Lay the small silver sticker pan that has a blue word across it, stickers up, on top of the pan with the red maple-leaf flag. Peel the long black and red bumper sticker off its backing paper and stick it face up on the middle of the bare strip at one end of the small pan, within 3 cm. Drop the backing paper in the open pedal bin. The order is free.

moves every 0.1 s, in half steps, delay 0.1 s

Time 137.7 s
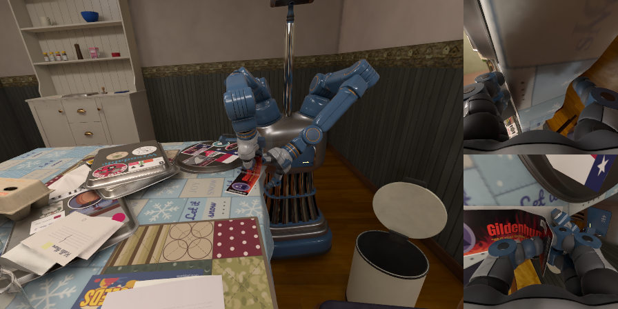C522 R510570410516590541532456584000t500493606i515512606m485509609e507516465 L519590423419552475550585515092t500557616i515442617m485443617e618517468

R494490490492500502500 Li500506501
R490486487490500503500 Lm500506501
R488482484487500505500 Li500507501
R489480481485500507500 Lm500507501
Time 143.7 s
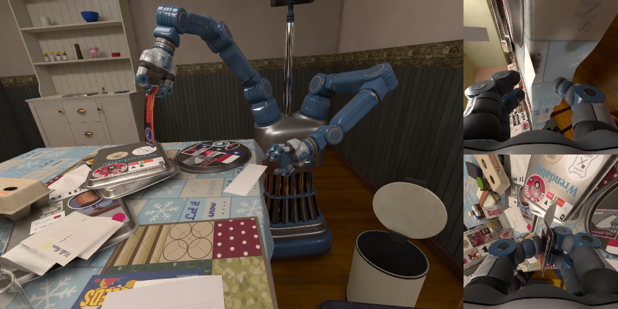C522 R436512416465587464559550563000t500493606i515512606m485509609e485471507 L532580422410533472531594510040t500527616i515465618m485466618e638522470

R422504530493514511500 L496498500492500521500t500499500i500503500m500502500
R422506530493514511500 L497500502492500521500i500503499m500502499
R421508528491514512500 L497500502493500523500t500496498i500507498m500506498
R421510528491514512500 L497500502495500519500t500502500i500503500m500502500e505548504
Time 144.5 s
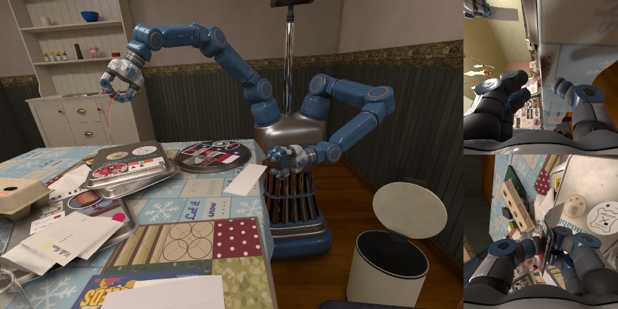C522 R401515429445575464561566543000t500493606i515512606m485509609e478476511 L531581423405504470504600501030t500526615i515474617m485474617e642541471

R421508528491514512500
R421508528493514511500
R422508530493514511500
R433508524493512511500
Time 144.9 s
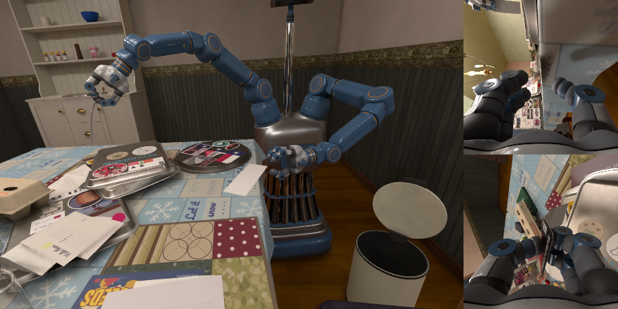C522 R383517436435568466559574533000t500493606i515512606m485509609e473481510 L530581423405504470504600501030t500527616i515474617m485474617e642541471

R450506518493508509500
R469504511496504505500
hold
hold
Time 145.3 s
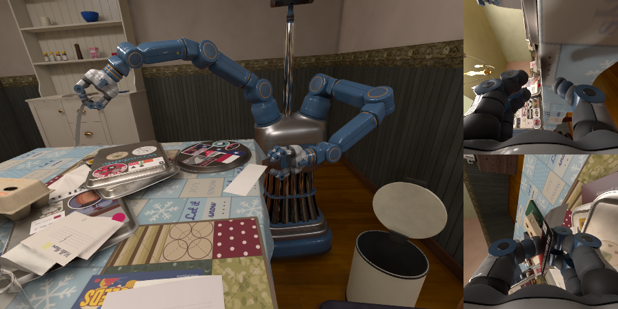C522 R372519440429562467556579526000t500493606i515512606m485509609e469487509 L530581423405504470504600501030t500527616i515474617m485474617e642541471

hold
hold
hold
hold
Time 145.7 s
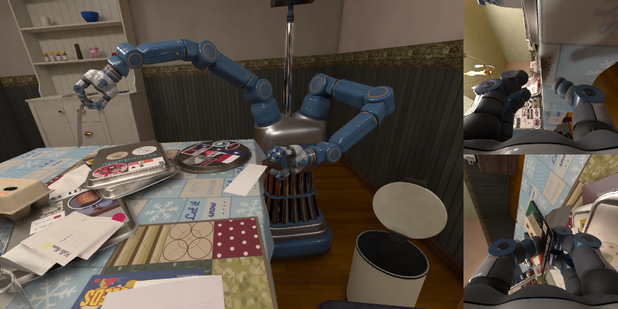C522 R371519440429562467556579525000t500493606i515512606m485509609e469487509 L530581423405504470504600501030t500527616i515474617m485474617e642541471

R501498502
hold
R499498503
hold
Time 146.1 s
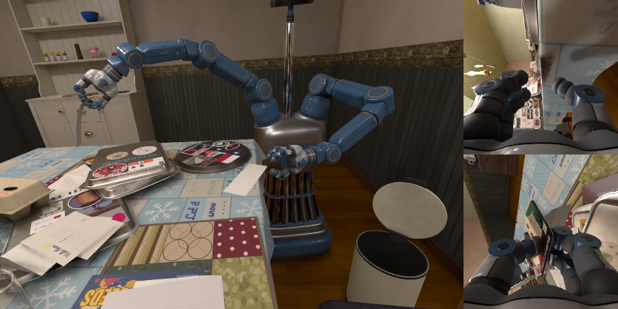C522 R372519440429562467556579525000t500493606i515512606m485509609e469487509 L530581423405504470504600501030t500527616i515474617m485474617e642541471

hold
R509502504 L495500499t500497500i500502500m500503500
R519506508501500497500 L486500497t500495500i500504500m500505500
R526508512502500496500 L478500494498500501500i500504500m500505500
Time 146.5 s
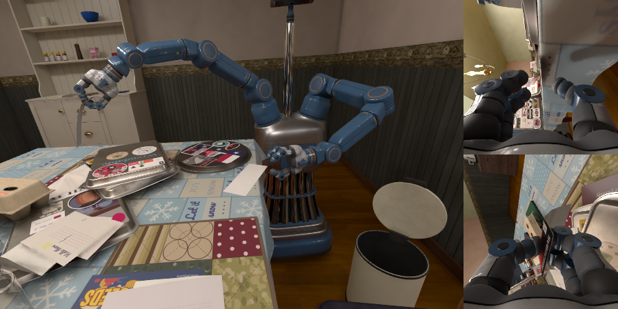C522 R372519441429562467556579525000t500493606i515512606m485509609e469486510 L530581422405504470504600501030t500526616i515475617m485474617e641542471

R530512515502502496500 L473500493t500496500i500505500m500505500
R533512515502500496500 L471500494t500498499i500502499m500502499
R531512516501500495500i501492494m501489493 L474500495500502500500t500494498i500504499m500505498
R529516513501500495500 L481500495t500499500i500501500m500501500
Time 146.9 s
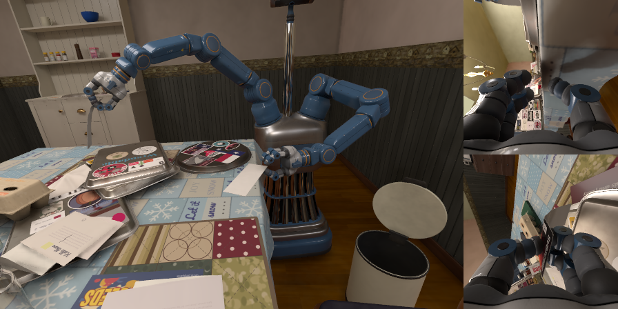C522 R379522443430564468558577526000t500493606i515512606m485509609e473479513 L524581421405503470503600501020t500522616i515479617m485479618e636543470

R527522510503500493500 L486500497t500497499i500502499m500503499
R523526512503500493500 L493500497t500496498i500504498m500504498
R519528512503500493500 Lt500502501i500500501m500499501
R514522508 L498500501m500498501
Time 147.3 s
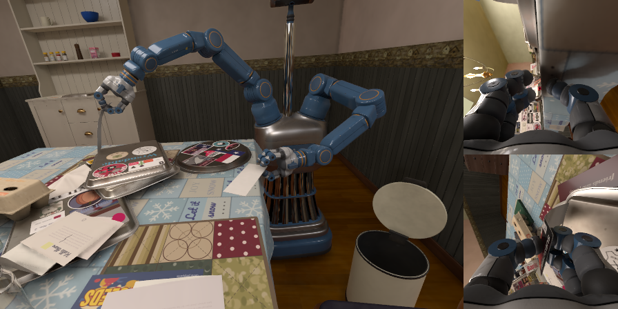C522 R385526446433568469562574528000t500493607i515512607m485508610e476475516 L521581420404503471503600501014t500518614i515481616m485482616e633543469

R510516505501500497500
hold
R501504502 Lt500504502
hold
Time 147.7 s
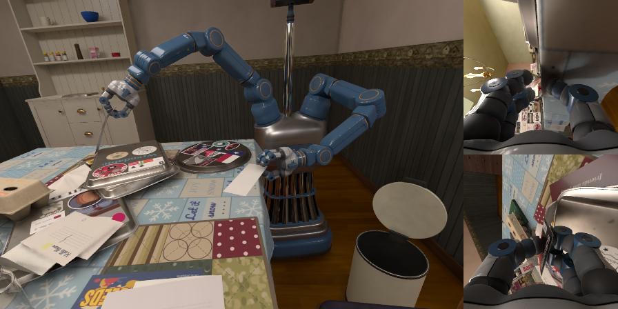C522 R387530447435569470563572528000t500493607i515512607m485508610e476474516 L521581420404503471503600501016t500518615i515480618m485481617e633543469

R500500500 Lt500505502
Lt500501502i500503500m500502501
Lt500497501i500506500m500504500
Lm500505500
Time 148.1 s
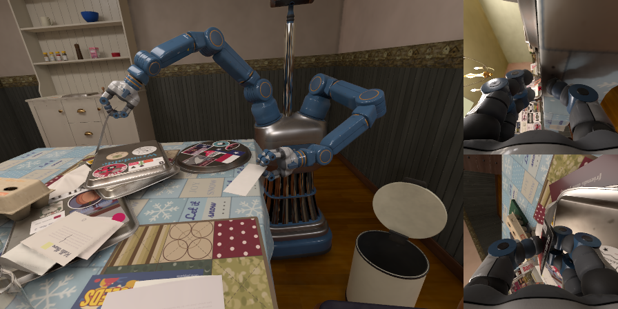C522 R387530447435570470564572528000t500493607i515512607m485508610e476474516 L521581420404503471503600501015t500518615i515481618m485481618e633543469

Lt500496501i500507501m500506500
Lt500496500i500508502m500507502
Lt500496500i500508501m500507502
Lt500495500i500508499m500508500
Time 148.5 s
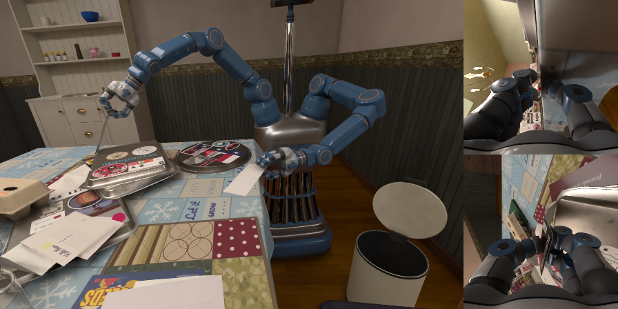C522 R387530447435570470564572528000t500493607i515512607m485508610e476474516 L521581420404503471503600501005t500513616i515487621m485486620e633543469

Lt500496500
Lt500499499i500502499m500503499
Lt500497497i500504498m500504498
Lt500494495i500507496m500506496
Rt500507495i500492493m501489491 Li500508496m500506496
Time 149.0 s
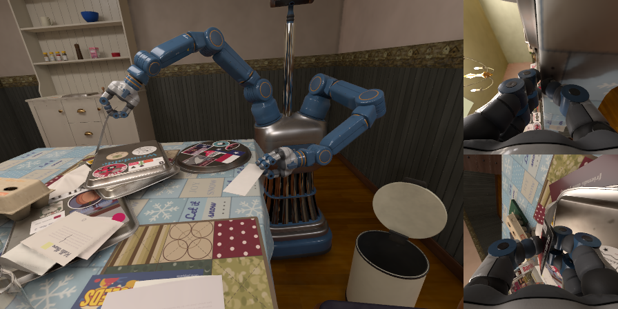C522 R387530447435570470564572528000t500493607i515512607m485508610e476474516 L521581420404503471503600501000t500511615i515491620m485491620e633543469

Lt500494496i500507497m500506497
hold
hold
L519484500
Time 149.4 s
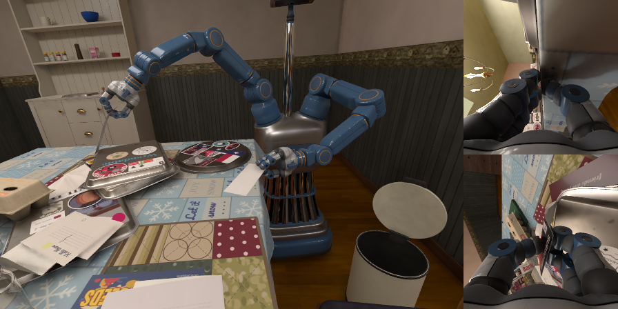C522 R387530447435570470564572528000t500493607i515512607m485508610e476474516 L521581420404503471503600501000t500510615i515492620m485492619e633543469

L541470499500498500500
L566464498504496502500
R501498502 L584466501505494504500
R507500503 L590470502505494504500t500493496m500507497
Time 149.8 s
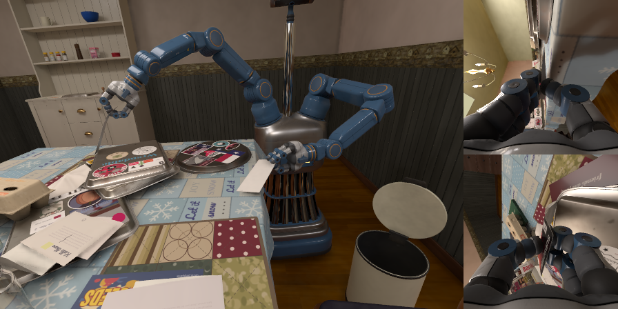C522 R387530447435570470564572528000t500493607i515512607m485508610e476474516 L532575420405503469502600502000t500510615i515493619m485491620e641539471

R513500506502500499500 L585476502506494506500
R517500509 L575484501511486510500
R521504511501500497500 L562494502517480513500e573562547
R521506511 L549502503517480513500e568644571
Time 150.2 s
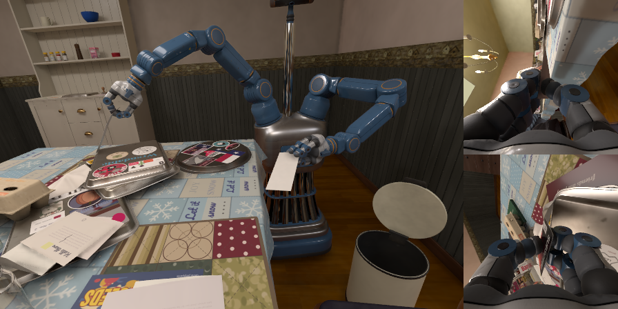C522 R390531449435570471564571529000t500493607i515512607m485508610e478472517 L550571420408500461496599510000t500511615i515493619m485492620e657536477

R517508509 L541502499517480513500e542688589
R516512507502500499500 L544502495517478513500e501686599
R517516509 L546504498518474515500e474666600
R517516509501500497500 L548504499519474516500e459632592
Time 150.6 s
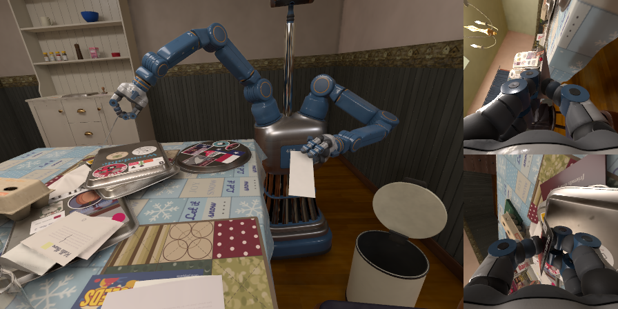C522 R394533450436571471565570529000t500493607i515512607m485508610e480470519 L560572420416498446483596522000t500511615i515493619m485492620e666572496

R517516509 L550506498521474515500e475578567
R516514507 L546508498521474515500e500532542
R513512506 L544506499522472517500e511512531
R507506503 L545506501522474517500e514506527
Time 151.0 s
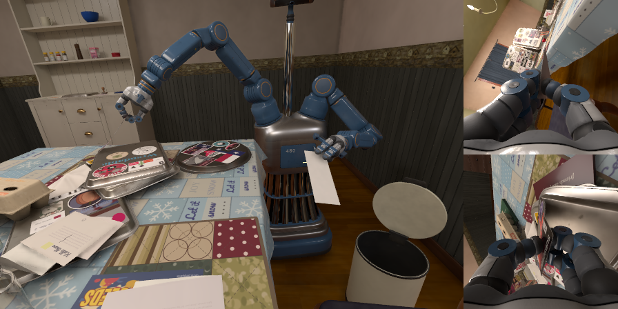C522 R398536452437572471566569530000t500493607i515512607m485508610e481468520 L571573420429498429467589532000t500511615i515493619m485492619e662590511

L547506500521474515500e510506524
L546506498521474515500e508508521
L546504498520474518500e507506519
L547506500520474518500e505504516
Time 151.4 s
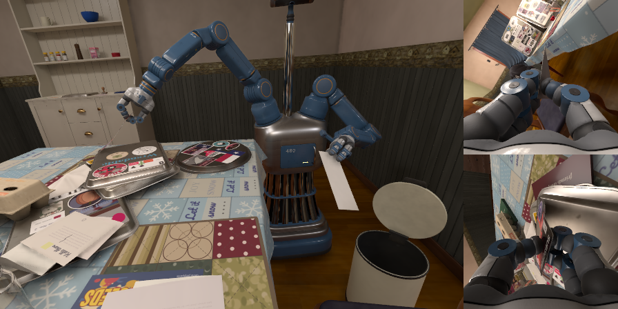C522 R398537452437572471566569530000t500493607i515512607m485508610e481468520 L581574419445503417449578537000t500511615i515493619m485492619e664592517

L547506500521472515500e505502513
R501500502 L547510500521474515500e503502510
L547514500522474517500e509496507
L545518501522474517500e513490502
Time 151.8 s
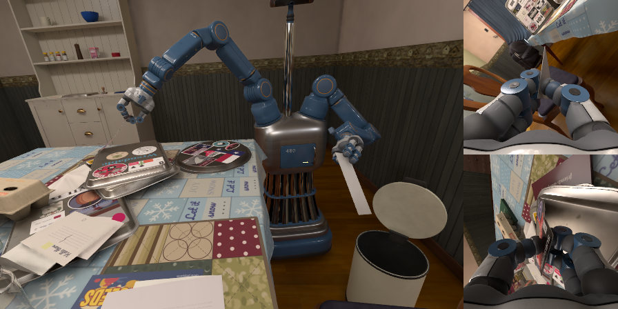C522 R398537452437572471566569530000t500493607i515512607m485508610e482468520 L592577419462512408432564536000t500511615i515493619m485492619e666592520

L546524503521474515500e516486500
L546528503521474515500e518482499
L544530504521474515500e520478495
L547530504521474515500e521474492
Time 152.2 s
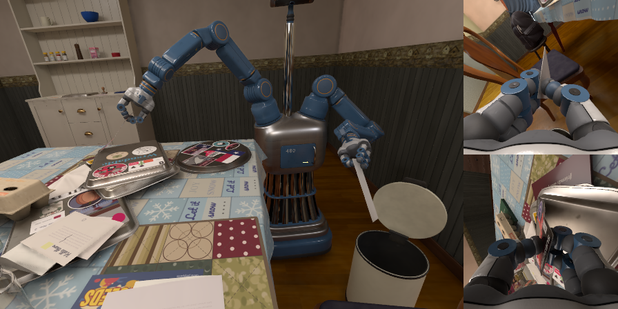C522 R398537452437572471566569530000t500493607i515512607m485508610e482468520 L602582420479523405418549530000t500511615i515493619m485492619e669590520

L547532504521474515500e523470488
L546532503524474516500e524466486
L546532503524474516500e523462484
L547530504521474515500e523460484
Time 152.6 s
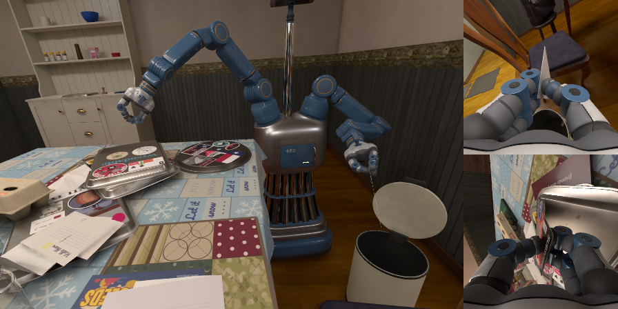C522 R398537452437572471566569530000t500493607i515512607m485508610e482468520 L612589420494538408408534520000t500511615i515493619m485492619e675583518

L547530504521474515500e521462485
L546530503521474515500e515468486
L546530503521474515500t500492495i500504498m499506497e513472490
L549532503521474515500e509484495
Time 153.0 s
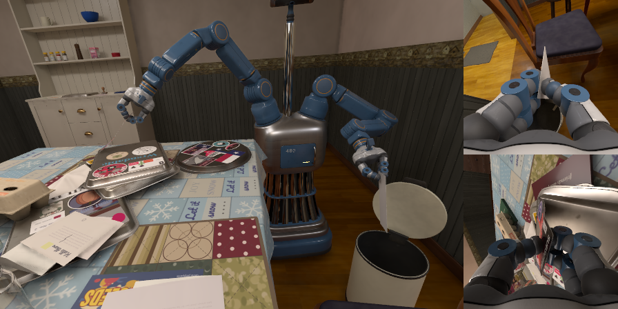C522 R398537452437572471566569530000t500493607i515512607m485508610e482468520 L623596421507552415402521505000t500511615i515493619m485492619e679575515

L549532503521474515500e502498499
L546534503522474517500e496506500
L543538502522474517500e491512501
L538550501520476514500e496504498
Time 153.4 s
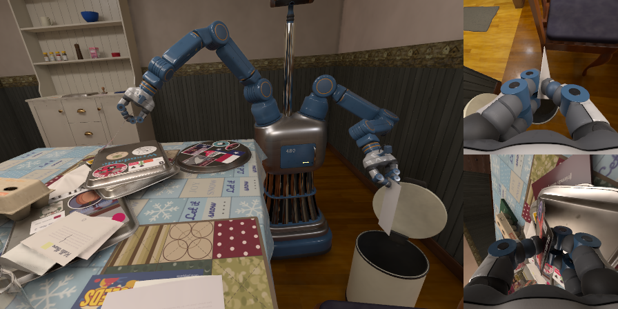C522 R398537452437572471566569529000t500493607i515512607m485508610e482468520 L633604422515567427401509487000t500510615i515493619m485492619e680574515

L531566500515484510500e502494496
L524576497509490507500
L519588496506490506500e493510500
L516596495508492505500e489510493
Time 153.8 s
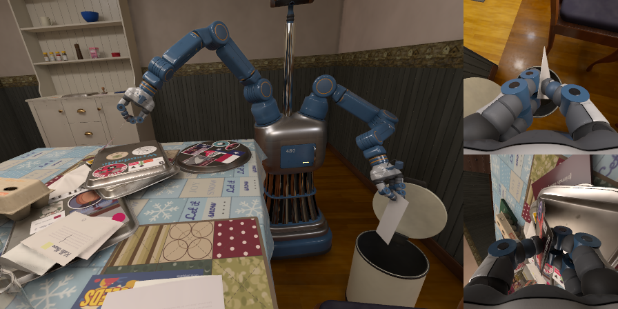C522 R398537452437572471566569530000t500493607i515512607m485508610e482468520 L640619421518575436403503476000t500510615i515493619m485492619e679575515

L516598495507492503500e487506487
Ri501493494m501489490 L514598496506492506500e484508484
L513596495506492506500e480508479
L511584496505494504500e481506476
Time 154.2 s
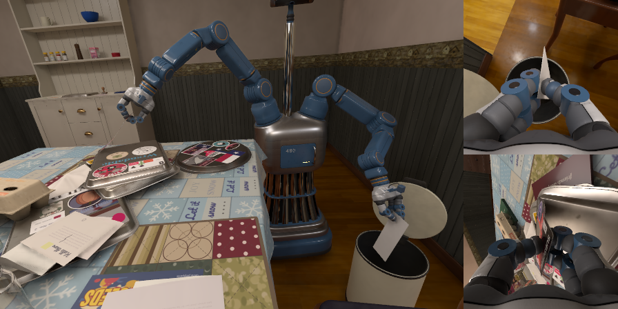C522 R398537452437572471566569530000t500493607i515512607m485508610e482468520 L643642420520579442405501469000t500510615i515493619m485492619e676577512

L508562498504496502500e484502481
L504534500504496502500e490500487
L503512501e497498495
hold
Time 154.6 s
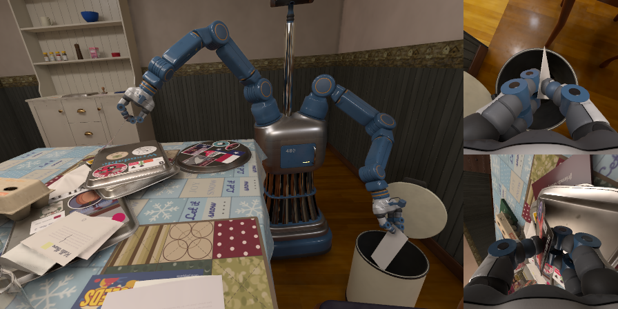C522 R398537452437572471566569530000t500493607i515512607m485508610e482468520 L645653419520581445406500466000t500510615i515493619m485492619e673578508

hold
hold
R504506502500498500500 L500500500t500496497i500502499m500503498
R508512505 Lt500501500i500499500m500499500
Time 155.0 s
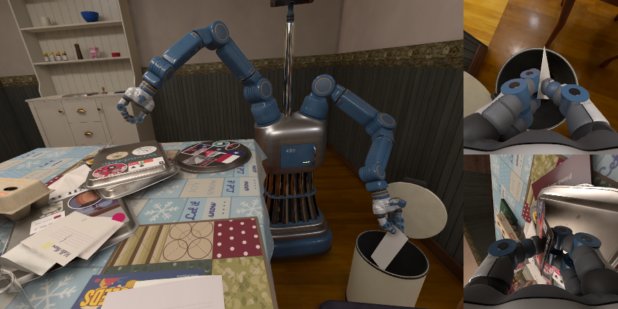C522 R398537452437572471566569530000t500493607i515512607m485508610e482468520 L645653419520581445406500466000t500510615i515493619m485492619e673577508

R513518506501496497500 Li500498499m500498499
R516524507501494497500 Lt500501500i500500496m500497497
R517526509502494499500 Lt500501499i500496497m500496497
R517526509500494500500 Lt500503500i500498496
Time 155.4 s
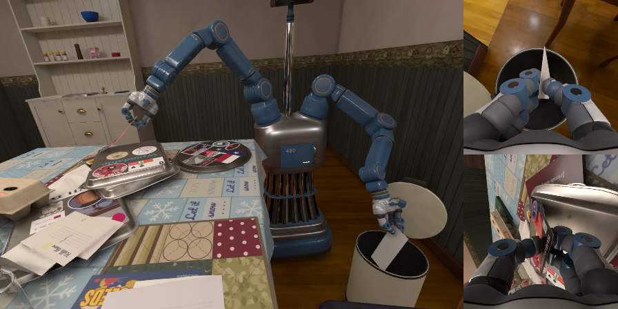C522 R401541453439573470566568532000t500493607i515512607m485508610e482467520 L645654419520581445406500466000t500512615i515493619m485492619e673578508

R514526508499494498500 Lt500509500i500486499m500488501
R514528508501496497500 L498496501t500516500i500480500m500484500
R514530508 L495478503t500515500i500485501m500483501
R514528503502500499500 L491456505i500487501m500488500
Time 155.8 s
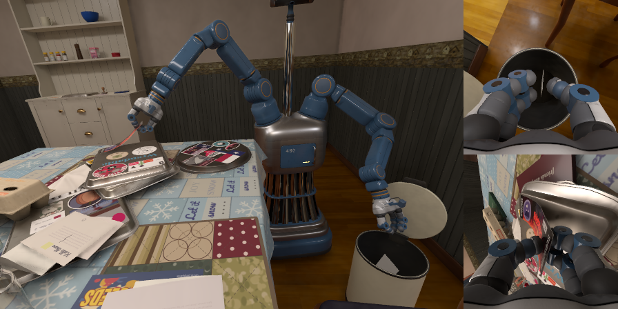C522 R404548455441574468565568535000t500493607i515512607m485508610e482467520 L645653419520581445406500466019t500523615i515481616m485481617e673577508

R512528504 L485432507
R510528505 L481416507t500502501i500495501e522466498
R510530505501500497500 L479410508e521464497
R510528505 L480412510e519462493
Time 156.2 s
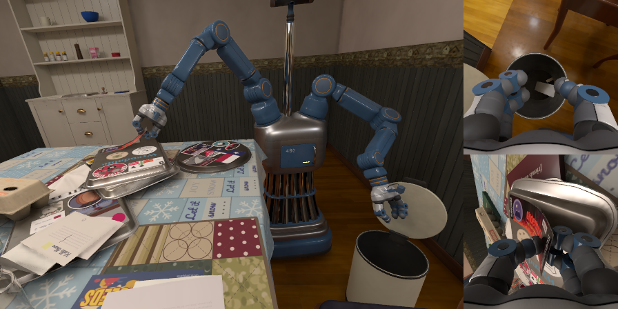C522 R407555456441574468565567535000t500493607i515512607m485508609e483468518 L641637421520581445406500466036t500530616i515472617m485472617e677571508

R508524505 L479412508e515460491
R505516501 L479410508e513460490
L479410508e511458487
R501502502 L480414510e508460486
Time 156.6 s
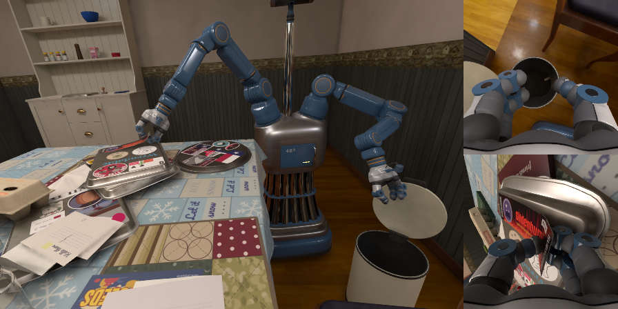C522 R409559457442575468566566536000t500493607i515512607m485508609e482469516 L636617423520581445406500466036t500530616i515472617m485472617e681562506

L484432508
L489454504
L494478501
hold
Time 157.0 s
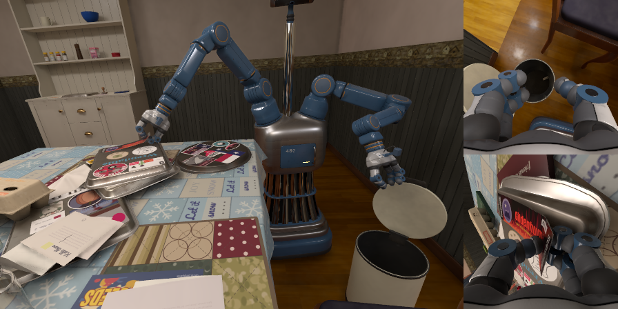C522 R409559457442575468566566535000t500493607i515512607m485508609e483469516 L633604424520581445406500466036t500530616i515472617m485471617e682555503

hold
hold
Rt500504497i500496497m500494495 L505492501t500505500i500494500m500495500
Rt500499500i500499500m500499500 L509482504t500511500i500489500m500489500
R500498500i500501500m500502498 L513474506t500516500i500484500m500484500
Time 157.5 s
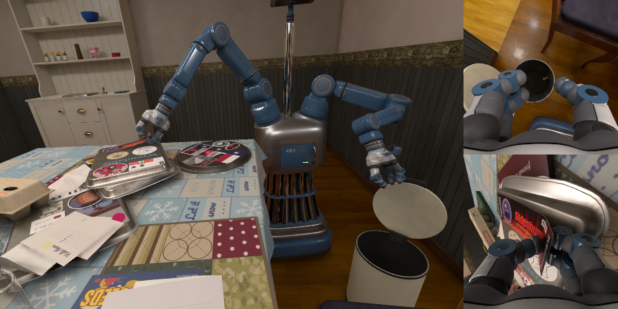C522 R409559457442575468566566536000t500492607i515512607m485508610e483469516 L634603424520581445406500466038t500531616i515471617m485471617e682554503

R500496500t500498500i500502500m500502498 L516470507t500518499i500482500m500481500e512486512
R500494500t500498500i500503500m500503498 L516466507t500519499i500480500m500480500e512486512
R500494500t500497500i500503500m500504499 L514466508t500516500i500483500m500483500
R500494500t500487501i500510500m500511501 L517466509t500511500
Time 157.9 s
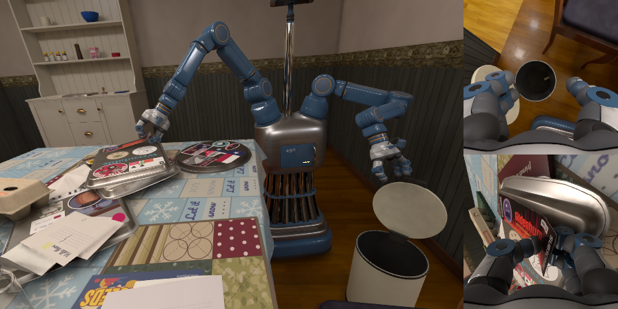C522 R409559457442575468566566535000t500490607i515514607m485510609e483469516 L637596426520581445406500466074t500549616i515453618m485453618e685550506

R501494502t500483500i500515501m500520502 L516466507
R499494503t500485500i500519501m500519500 L512474504
R498494501t500489500i500519500m500515499 L509482504
R500496500i501517500m500505500
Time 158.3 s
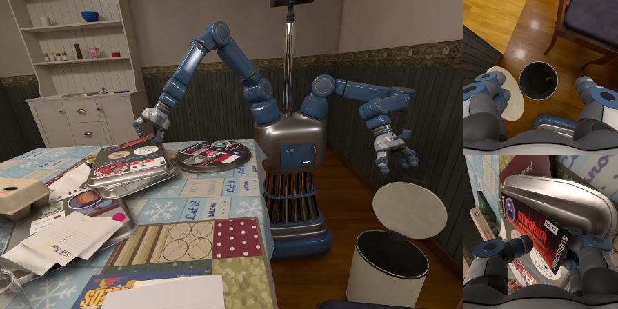C522 R409558457442575468566566536026t500477607i515526608m485525610e483468517 L640590427520581445406500466095t500560616i515442618m485442618e688546508

R501496502i501513499m500500501
R504496502i501509500
R510496505t500499500i500498501m500498500
R516496507i500494502m500498500
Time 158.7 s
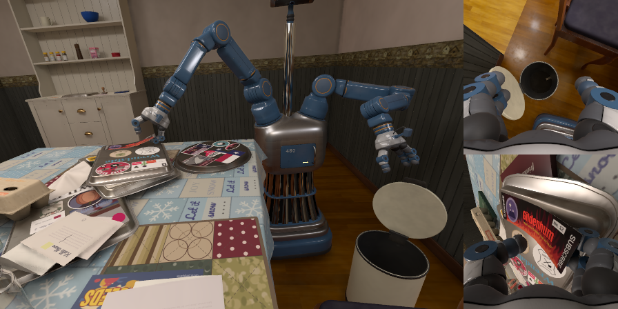C522 R409557457442575468566566536042t500471608i516542608m485530610e483468517 L641589427520581445406500466096t500560616i515442618m485442618e688545508

R520496509i499492501
R520494509i499493501
R520494509
R517490509i500496500
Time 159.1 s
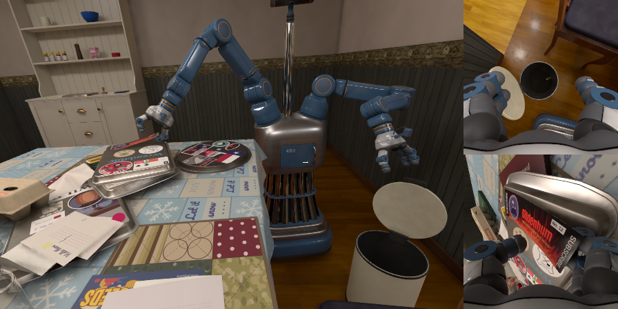C522 R413556459442575468566566536039t500470608i515536609m485528610e485465519 L640589427520581445406500466096t500560616i515442618m485442618e688545508

R513486506i500496500
R510484505i500495500
R509480504
R507484503m500501500
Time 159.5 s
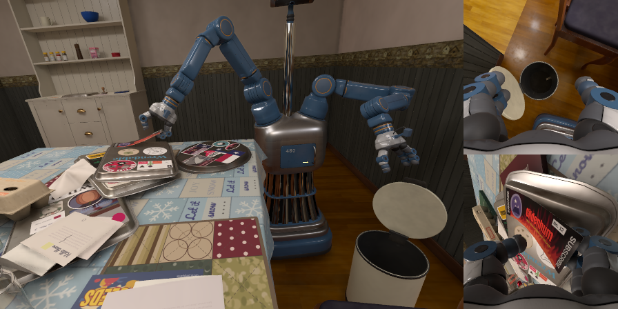C522 R416553460442575468566566536037t500470608i515531610m485528610e487463522 L640589427520581445406500466096t500560616i515442618m485442618e688545508

R504488502
R501494502i500498499
hold
hold
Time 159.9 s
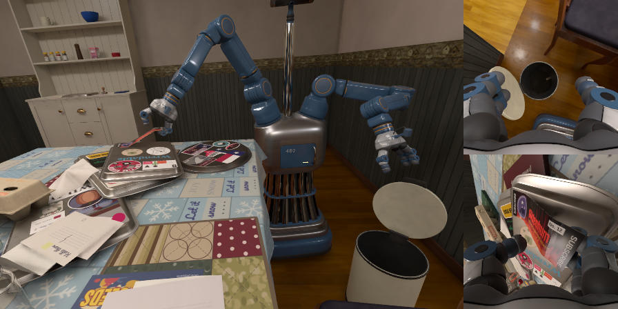C522 R417550461442575468566566535036t500470608i515529610m485528609e489462524 L640589427520581445406500466096t500560616i515442618m485442618e688545508

Ri501499500
hold
hold
R497504502503502493500
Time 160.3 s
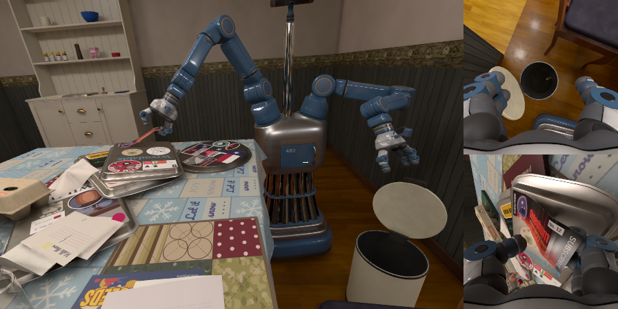C522 R417550461442575468566566535035t500470608i515528609m485529610e489462524 L640589427520581445406500466096t500560616i515442618m485442618e688545508

R497508502508504486500
R496514500511506479500i500501500
R496516500512506474500
R497518499513504471500
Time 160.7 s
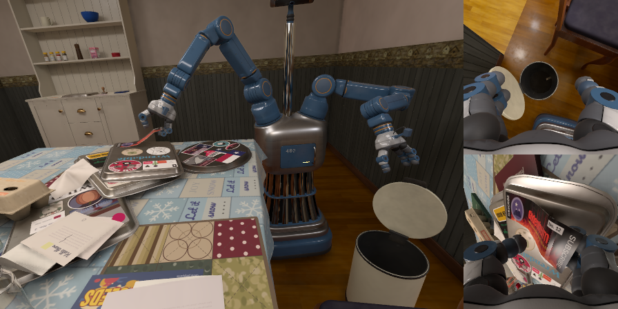C522 R416552461448582474573558537035t500470608i516528609m485529610e486464523 L641589427520581445406500466096t500560616i515442618m485442618e688545508

R498518501513504471500
R500518500512506474500
R500518500512506474500
R498520501514506473500
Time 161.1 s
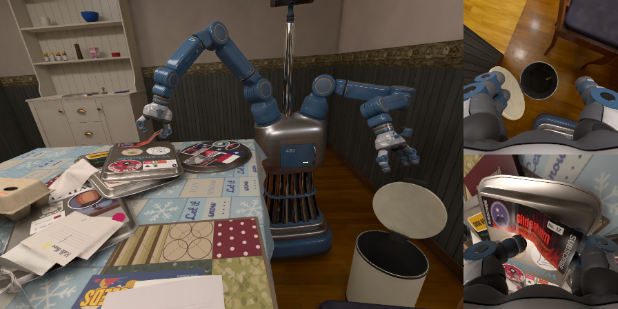C522 R416556461466593484585537538036t500470608i515528609m485529610e480469520 L640589427520581445406500466096t500560616i515442618m485442618e688545508

R498520501514506473500i500500501e462542483
R497518502511506472500e458546488
R498516504511506475500e462546488
R499514503509504480500e472538489
